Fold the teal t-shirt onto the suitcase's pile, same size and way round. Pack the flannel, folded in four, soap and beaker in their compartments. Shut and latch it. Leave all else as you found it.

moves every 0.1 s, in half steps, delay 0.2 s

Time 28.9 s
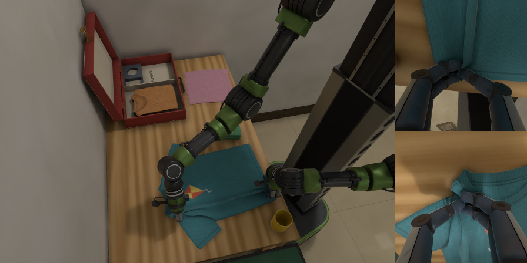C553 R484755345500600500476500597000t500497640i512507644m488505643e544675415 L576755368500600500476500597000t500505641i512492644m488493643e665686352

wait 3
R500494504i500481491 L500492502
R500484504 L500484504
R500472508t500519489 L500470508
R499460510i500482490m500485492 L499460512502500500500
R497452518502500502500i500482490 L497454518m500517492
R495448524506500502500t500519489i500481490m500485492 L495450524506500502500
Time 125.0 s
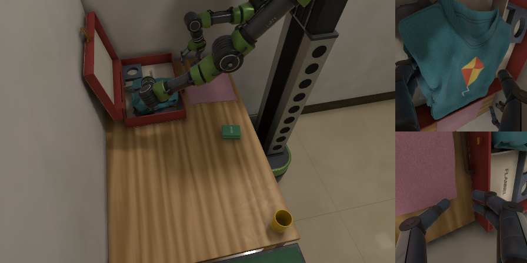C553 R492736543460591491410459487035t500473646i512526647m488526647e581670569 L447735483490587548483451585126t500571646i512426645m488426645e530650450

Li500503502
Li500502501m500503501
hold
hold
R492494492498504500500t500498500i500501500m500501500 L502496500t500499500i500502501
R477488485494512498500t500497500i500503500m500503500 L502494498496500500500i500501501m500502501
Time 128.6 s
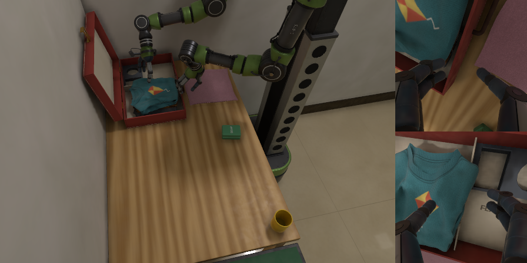C553 R436732514485596476459516590085t500448646i512550647m488551647e520659557 L493734491466594494586534538048t500533646i512467647m488469646e579670460

R469494486487524485500 L539514514482534505500t500496500i500505500
R477494489489518489500 L529512510488526505500t500493498i500505499m500505499
R488496493494512492500 L520508507492516502500t500498500i500502500m500501500
Lt500494498i500504499m500504499
Lt500502501i500500501m500499501
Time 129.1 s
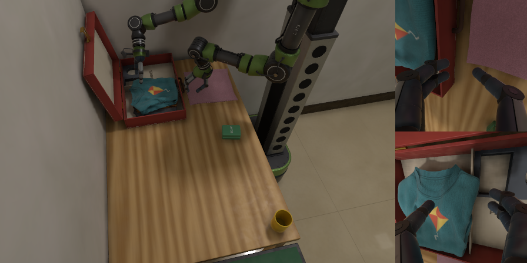C553 R431732512491595470475527593089t500446646i512553647m488552647e512654557 L499736493461592492590540515034t500526645i512474646m488475646e583671459

hold
Lt500503501
hold
hold
R502494494498498494500
R501492486495498488500
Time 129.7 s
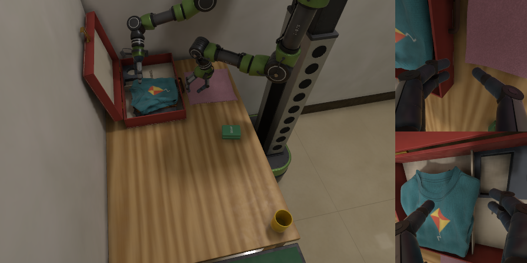C553 R430732512491595470476528593089t500446646i512553647m488552647e512653557 L499737494460591492591540513036t500527645i512474647m488474647e583671459

R505490474489498487500
R508492463485498491500
R511496455484498495500
R513502451486498497500
R513510455488500497500
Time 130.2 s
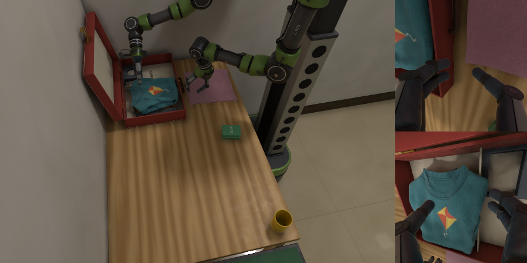C553 R431731508497593464477534591089t500446646i512553647m488552647e507650556 L499737494460591492591540513036t500527645i512474647m488474647e583671459

R512518463
R509526473494500498500
R505526484
R506520494
Rm500501499
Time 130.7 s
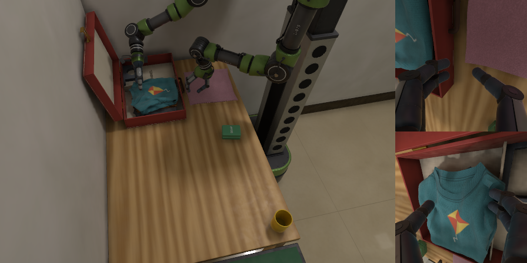C553 R432734500499591458477541588089t500446646i512553647m488553647e500643552 L499736494460591492590540513036t500527645i512474647m488474647e583671459

hold
hold
R508500500i500500499
hold
Rm500502500
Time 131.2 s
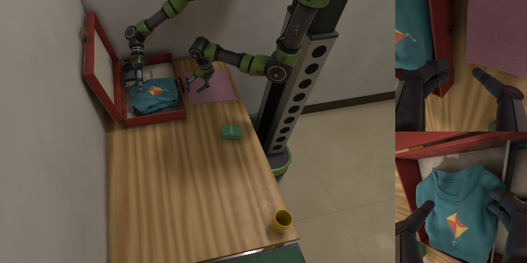C553 R432736499499591458477540589089t500446646i512553647m488552646e495638551 L500736494460591492590541513036t500527645i512474647m488474647e583671459

Rm500503501
hold
R506496500e516520503
R506494500e530536506
R508488500m500503500e543548510
R508482502
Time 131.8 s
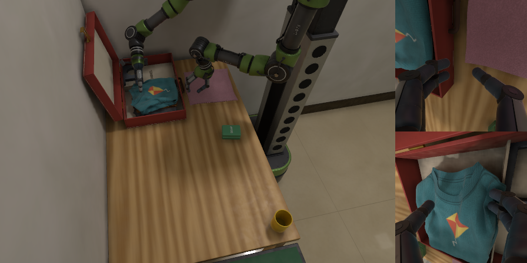C553 R432736499499591458477540589089t500446646i512553646m488552647e496639551 L499736494460591492590540513036t500527645i512474647m488474647e583671459

R506472502
R506464504500500500500
R504458506502500502500m500499500
R503456510504500502500
R501458514
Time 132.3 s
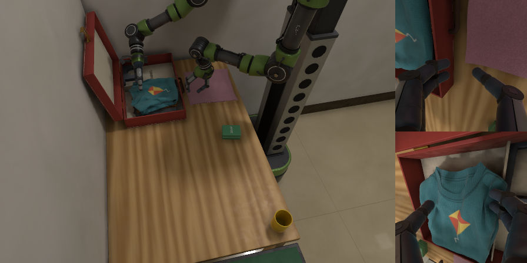C553 R433733499499591458477541588090t500446646i512553646m488555647e503647553 L499736494460591492591540513036t500527645i512474647m488474647e583671459

R499464518506500502500m500499500
R499474514
hold
hold
hold
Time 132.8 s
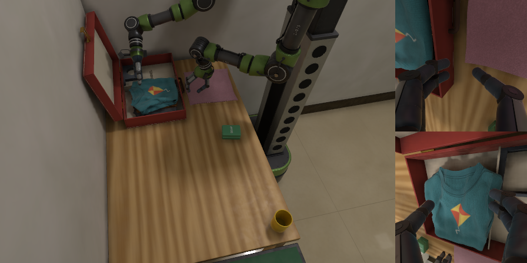C553 R432725502498592461477537590090t500446646i512553646m488554647e510652554 L499736494460591492591540513036t500527645i512474647m488474647e583671459

hold
hold
hold
hold
R504498500
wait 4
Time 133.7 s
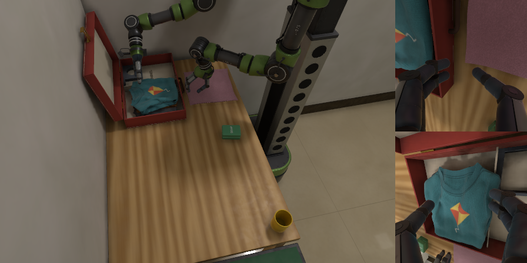C553 R432725502498592461477537590090t500446646i512553646m488554647e510652555 L499736494460591492591540513036t500527645i512474647m488474647e583671459

R502508500e496508500 L502508500e498510500
R502524500e496524500 L502524500e498526500
R502538500e496538500 L502540500e498542500
R502542498e496544500 L502544500e498546500
R502534498e498536500 L502536500e498538500
hold
L502508500
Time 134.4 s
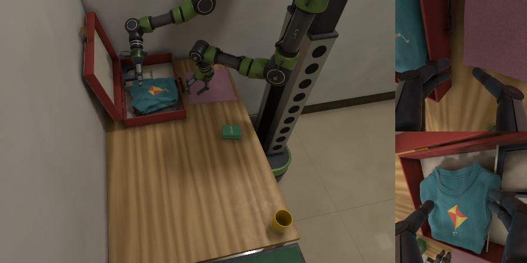C553 R432730502498592461477537590090t500446646i512553646m488554647e510657555 L499741494460591492591540513036t500527645i512474647m488474647e583676459

hold
hold
R502506494498502498500
R499512488496502498500
R501516486494502498500
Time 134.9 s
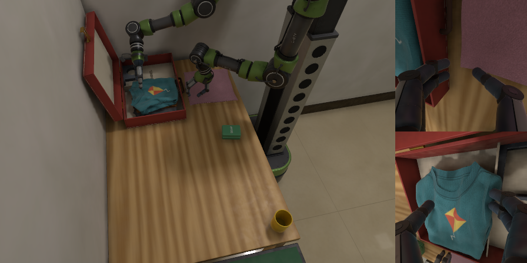C553 R433732502498592461477537590090t500446646i512553646m488554647e510660554 L500744494460591492590540513036t500527645i512474647m488474647e584678459

R503518486494500498500
R503516490
R504516492
R504512494
R504510494m500499500
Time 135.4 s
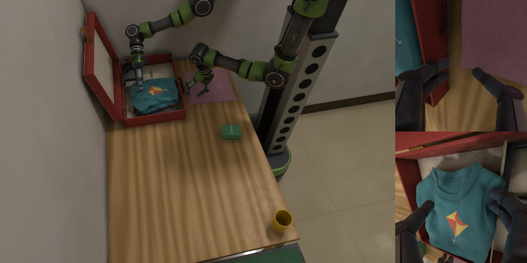C553 R432736500499591458478540589090t500446646i512553646m488554647e507657553 L499744494460591492590540513036t500527645i512474647m488474647e583678459

R506508492
R505508488i500500501 L500500498
R507506484m500498501
R509506479
R511506477m500496501
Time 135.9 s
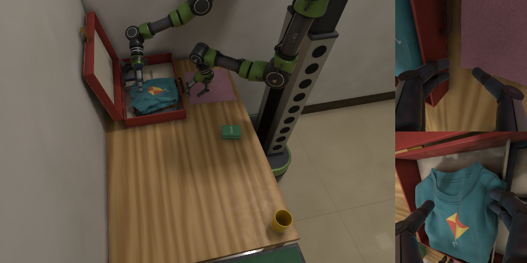C553 R432736499499591459478540589091t500446646i512553646m488555646e506656553 L500744494460591492590541513036t500527645i512474647m488474647e583678459

R513506475m500494502
R513506475
R513506473m500491502
R513508475i500499500m500489503
R511508479m500490502
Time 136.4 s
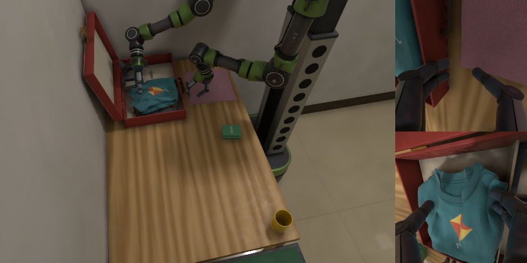C553 R433736496499592460478538590093t500446646i512554647m488559645e506656551 L499744494460591492590541513036t500527645i512474647m488474647e583678459

R509506485
R509506489
hold
hold
hold
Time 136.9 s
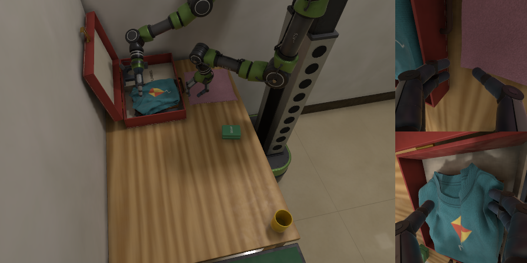C553 R433736493499592460478539589089t500446646i512553647m488552647e506656550 L499744494460591492590541513036t500527645i512474647m488474647e583678459

Ri500500499
hold
R508502498i500501499
R508498498i500501500m500496501
R508490498
R508482498m500498501
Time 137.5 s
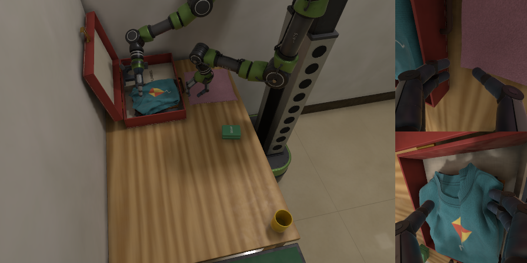C553 R433736493499591459478539589088t500446646i512552646m488550647e506656550 L499744494460591492590540513036t500527645i512474647m488474647e583678459

R506474500
R504466502m500501500
R500458508500500502500m500502499
R501458512504500502500m500503499
R499460518506502502500m500503499
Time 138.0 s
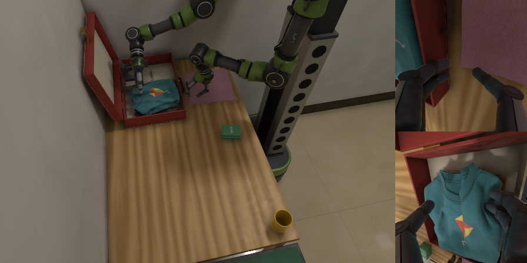C553 R434732492499591458478540589088t500446646i512553646m488550648e510659551 L499744493460591492590540513036t500527645i512474647m488474647e583678459

R499466518
hold
R500488508502500500500
R502494502
hold
